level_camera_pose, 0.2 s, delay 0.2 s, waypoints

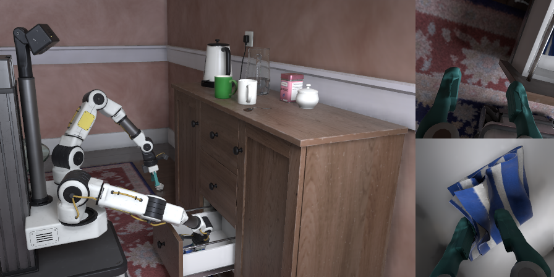R -46 970 1563, -19 87 46, -34 -50 80, 22. L -251 735 1800, 18 98 8, 39 0 -92, 52. Camera 1109, 0 28 96, 100 -1 0
R488742641481587546466450580022 L437684700518598508539500408052

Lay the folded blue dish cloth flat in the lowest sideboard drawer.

R488724641487594531463466587022
